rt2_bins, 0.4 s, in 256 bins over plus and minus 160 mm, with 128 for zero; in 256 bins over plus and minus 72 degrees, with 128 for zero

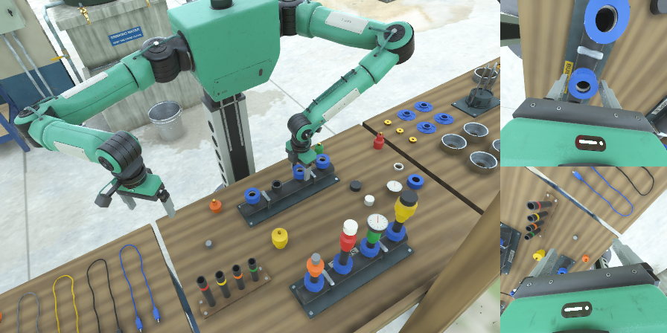R 489 -465 321, 0 0 -100, -71 -70 0, 110. L 431 48 99, -1 -1 -100, 99 11 -1, 63. Base. Camera 1093 -414 983, -64 26 -72, 48 87 -11

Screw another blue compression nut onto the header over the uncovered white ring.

0 128 128 128 128 128 128 1 128 127 128 128 128 198 110 128 128 128
